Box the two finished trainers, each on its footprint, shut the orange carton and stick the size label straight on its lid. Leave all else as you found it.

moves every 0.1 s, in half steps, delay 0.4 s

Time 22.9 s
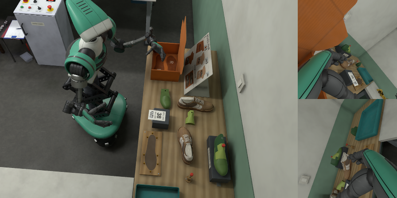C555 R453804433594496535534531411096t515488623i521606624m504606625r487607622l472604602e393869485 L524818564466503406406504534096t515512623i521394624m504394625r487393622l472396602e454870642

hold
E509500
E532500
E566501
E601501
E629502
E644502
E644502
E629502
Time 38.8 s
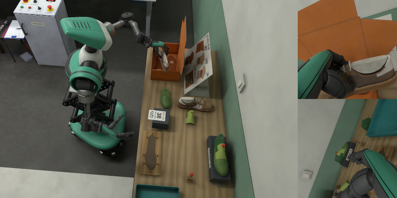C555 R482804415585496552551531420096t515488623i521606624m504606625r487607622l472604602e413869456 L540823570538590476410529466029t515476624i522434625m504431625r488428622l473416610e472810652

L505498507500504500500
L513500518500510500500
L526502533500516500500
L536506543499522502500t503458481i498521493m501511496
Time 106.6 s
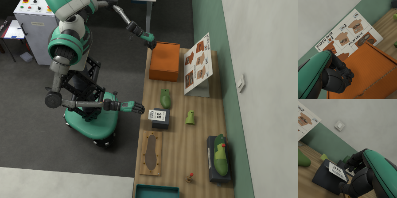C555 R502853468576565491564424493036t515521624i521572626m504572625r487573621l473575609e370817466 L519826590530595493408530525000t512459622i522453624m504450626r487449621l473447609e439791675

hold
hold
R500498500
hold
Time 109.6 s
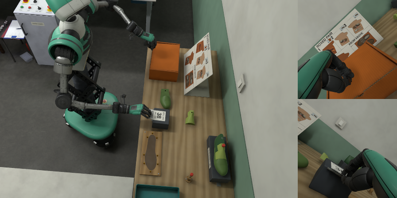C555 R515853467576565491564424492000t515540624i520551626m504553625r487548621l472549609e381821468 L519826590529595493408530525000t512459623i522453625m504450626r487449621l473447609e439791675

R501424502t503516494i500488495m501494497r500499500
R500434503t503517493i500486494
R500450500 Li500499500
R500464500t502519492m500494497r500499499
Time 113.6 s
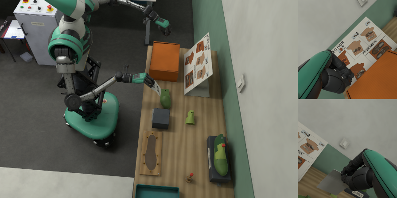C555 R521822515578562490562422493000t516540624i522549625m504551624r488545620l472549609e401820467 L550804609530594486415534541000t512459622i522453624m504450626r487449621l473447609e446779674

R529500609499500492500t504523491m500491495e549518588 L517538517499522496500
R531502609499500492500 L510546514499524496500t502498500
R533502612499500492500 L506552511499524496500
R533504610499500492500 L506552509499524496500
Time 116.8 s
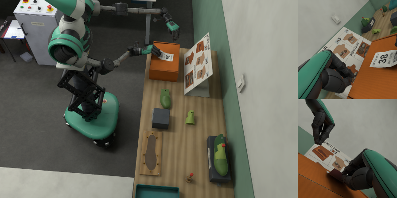C555 R535841595588547489547412494000t515541624i520550625m503550623r488546620l472549609e440813531 L562829618522591465451542577000t512460623i522454624m504450626r487449621l473447609e461785648

L484522430513514506500
L485526438509512506500
L487528449506508503500
L487530459504506503500
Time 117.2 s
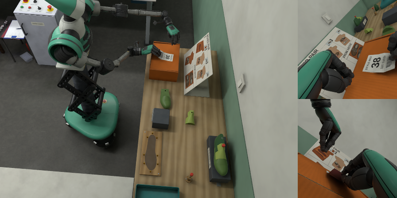C555 R535841595588547489547412494000t516540624i522550626m502550623r488546620l472549609e440813531 L560833608516595472455532583000t512459623i522454624m504450626r487449621l473447609e462786644

L489532470502504500500
L493532481500504500500
L496530489
L499528496
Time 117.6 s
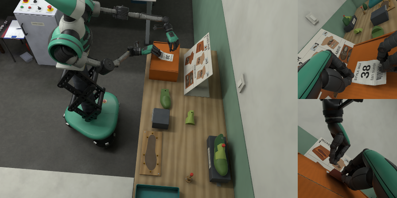C555 R535841595588547489547412494000t515540624i522550626m502550623r488546620l472549609e440813531 L556838596511597476461526588000t512459623i522454624m504450626r487449621l473447609e463788639

L500522500
L500522500t502489496i500503499m501504498
Rt500521491 L500522500t504475487i498512493m501508495
Lt507463477i497518489m501512493
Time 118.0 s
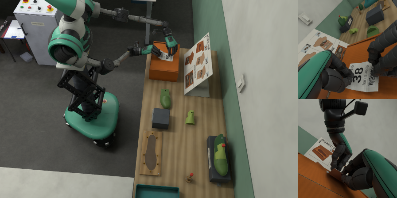C555 R535841595588547489547412494000t516540624i522550626m502550623r488546620l472549609e440813531 L555844592510597476463526589000t512459623i522453624m504450626r487449621l473447609e463789635

Li498519489
L498520502t509466479
Lt509467480
hold
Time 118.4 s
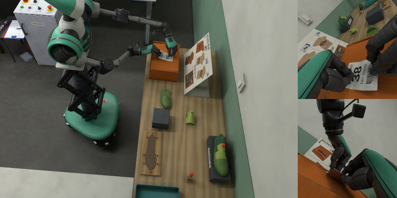C555 R535841595588547489546412494000t515540624i522550625m502550623r488546620l472549609e440812531 L555845592511596476463527589000t511455621i519453624m504450624r487449621l473447609e464788633

L494520497
R500500500500500502500 L492518499t509467480i498518490
L488518498
R500500500501500506500 L482518499501504504500t508469480i499517490m499513494
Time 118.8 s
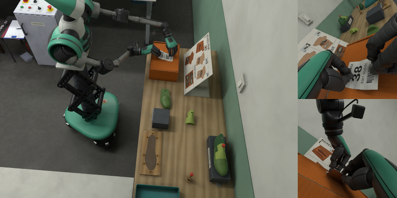C555 R535841595588547489546412494000t515540624i522550625m502550623r488546620l472549609e440813531 L555845593512596476463527589000t512452620i520454623m506448624r487449621l473447609e463788633

R500500500501500506500 L476516500t507477485i499513493m499510495
R500500500501500508500 L473516501499504504500t506484490i500509496m498508497e485516536
R500500500501500506500 L473514503499504504500t505493495i502505499m498506498e486514534
R500500500501500506500 L479514506t504501499i502500501m499503500
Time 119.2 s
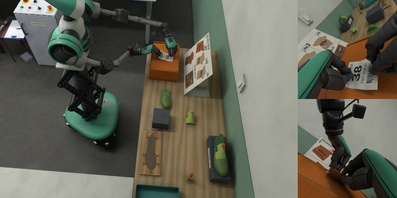C555 R535841595587548489547412494000t515540624i522550625m502550623r488546620l472549609e440813531 L555845593512596476463527589000t513451621i521454624m506448625r487449621l473447609e462790637

Re507494495 L485514505502502502500t501509502i499494502m500501500
L489514502502502502500t501508502m500501501
hold
Lt502505502
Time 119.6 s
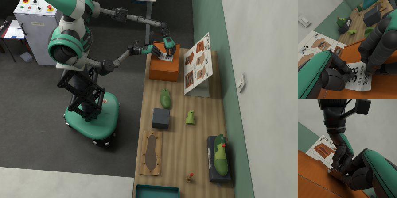C555 R535841595585552489552415494000t515539624i522549625m502549623r488547621l472549609e440813529 L551845593510596475465527590000t514450619i525455624m503448625r487449621l473447609e460793644

Li502495502m501501500
Rt500520492i497483492m503491495 Lt502504501
Rt500509497i499492497m501496498
Rt500499500i500501500m499500500r500501500 L496514501i502495502
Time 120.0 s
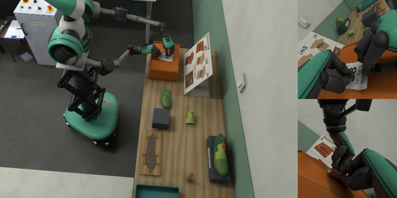C555 R535841595584553490552415494000t515539624i522549625m502549623r488547621l472549609e441812529 L550845593510596475466527590000t512455619i522454624m503448626r487449621l473447609e459793644

R502498500500500502500m497501500l500501500 Lt501504501
R502498500t500499500i500503500m499502500r500502500l500502500 Lm500502500
Rt500498500m499503500r500503500l500503500 Lt502491497i499504498m501504498
R500498500502500502500t500496500i500504500m499504500r500504500l499505500 Lt504475489i497513494m501509496
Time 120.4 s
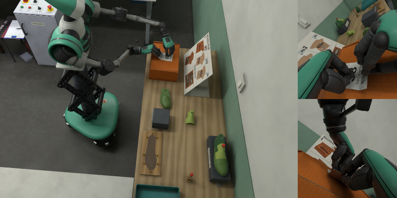C555 R535841595584553489553415494000t515539624i522549625m505549623r488547621l472549609e441812529 L550845593510596475466527590000t512456619i523453625m503448626r487449621l473447609e459793644

R500496500t500490499i500513500m500511501r500511500l500513500 Lt507464480i496520490m502512494
R502496500500500502500t500483499i499517500m501516501r499522502l500518500 Li496515491m501512494
R502496500500500502500t500479498i499518500m501516501r499517501l501520500 Lt506470482i496512493
Rt499483498m501512501r500511500 Li499516490
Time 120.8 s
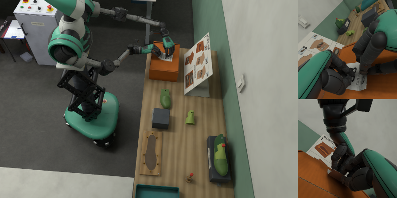C555 R535841595584554490554416493002t515536625i522552625m502553623r488550620l472552609e441812529 L550845593510596475466527590000t513454619i525455624m504449625r487449621l473447609e459793644

R498494502502500502500t499488498m501507501r500507500l501508500 Li500516491
Rl500503500e507494497 Lt509470482
R493498503t498493500 Lt508475485i500513493m496513494
Rt498496500r500501500 Lt506482490i500509496m496510496
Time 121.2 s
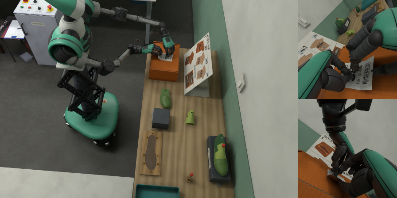C555 R536840595583555489555416493036t516518624i521570625m503569624r487568622l472571609e442812528 L550845594510596475466527590000t511450619i519456623m508447626r487449621l473447609e459793645

Rt498497501 Lt505490494i502505498m497508497
Rt499499501 Lt505497498i504500501m501505499
Rt499501501 Lt505505501i505495502m501503500
Rt499501501 Lt502507502i502493503
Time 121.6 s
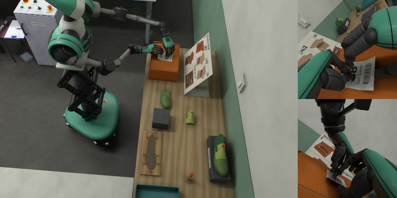C555 R536840594583555489555417493045t516514623i521573625m504573625r487574622l472576609e443811528 L549845593510596475466527590000t511450619i520456623m504446626r487449621l473447609e459793645

Rt500502501
Rt500502501
R500500500t500502501 Lt501504501
R494500501t500503500 Lt501500500i500501500
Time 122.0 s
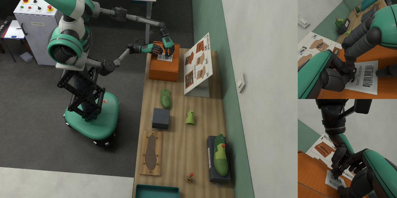C555 R535840595582556490555417493044t514514624i521573625m504573625r487574622l472576609e442811528 L549845593510596475466527590000t512452619i523455624m503447626r487449621l473447609e459793644

R486498501t500503500 Lt503484492i499510496m501507497
R477496504t501503499 Lt505469483i497518492m501511495
R469492504500500502500t501503500 Lt506467480i496519491m501512494
R463488503 Lt504478487i498512494m501510495
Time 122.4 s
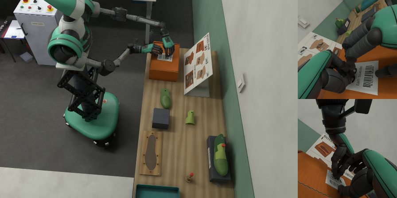C555 R534840595582556490555417493043t514516625i521573625m504573625r487574622l472576609e442812527 L549845593510596475466527590000t513457621i524450626m503448626r487449621l473447609e459793644

R458480498499500504500 Lt505485492i504508497m503507497
R452472493499500504500 Lt505493496i506502499m503506498
R446464486501500504500e499508459 Lt503501499i506497501m503504499
R443460475501500504500 Lt499508501i501493502m501502500
